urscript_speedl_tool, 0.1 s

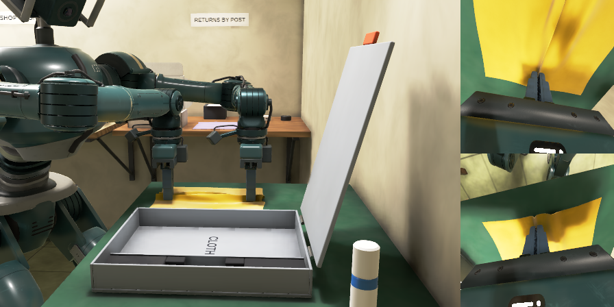R -142 298 1026, 0 100 0, 3 0 100, 2. L 46 297 1014, 0 100 -1, 6 1 100, 3. Base. Camera 314, 0 20 98, 100 0 0

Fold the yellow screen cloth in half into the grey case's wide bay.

speedl(in_tool([0.002, 0.000, -0.003, 0.00, 0.00, 0.00]), a=5) # right
rq_move(255) # right
speedl(in_tool([0.000, 0.000, 0.000, 0.00, 0.00, 0.00]), a=5) # left
rq_move(255) # left
set_base([0.000, 0.000, 0.00])
